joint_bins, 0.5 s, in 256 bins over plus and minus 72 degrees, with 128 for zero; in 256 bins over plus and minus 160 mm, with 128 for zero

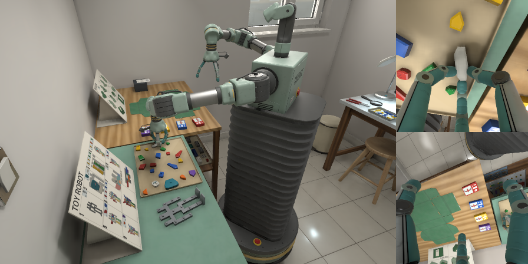R joints 103 29 -82 108 -118 124 128, 441 -102 310, 0 0 -100, 0 100 0, 142, tips 0 -82 147, 71 41 147, -71 41 147. L joints 81 44 -106 84 -117 80 25, 534 304 19, 0 0 -100, 99 11 0, 20, tips 0 18 146, 15 -10 147, -15 -9 146. Torso joints 392. Base. Camera -230 1049 748, 47 -70 -54, -83 -55 -1

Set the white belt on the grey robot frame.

128 128 128 128 128 128 128 255 128 128 128 128 128 128 128 128 128 130 129 128 130 128 130 128 9 128 128 128 129 129 128 128 126 129 128 128 128 128
